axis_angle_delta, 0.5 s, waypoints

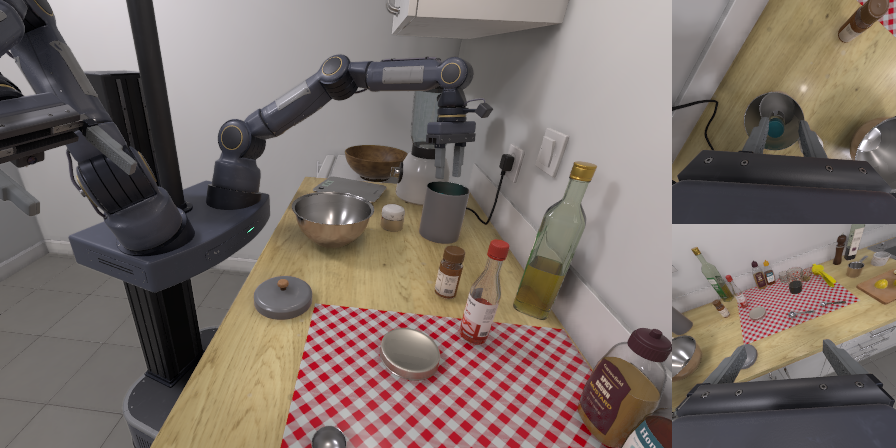R 295 -401 281, 83 7 -55, 2 -100 -9, 110. L 660 223 179, 13 -12 -98, -67 -75 0, 43. Camera 719 -640 430, -34 83 -44, 92 40 5

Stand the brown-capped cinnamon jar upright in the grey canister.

right position: 0.0 -0.1 0.0; rotation: 0.29 -0.89 0.36 0.1
left position: 3.9 -18.7 -0.7; rotation: -0.66 -0.74 0.12 10.5
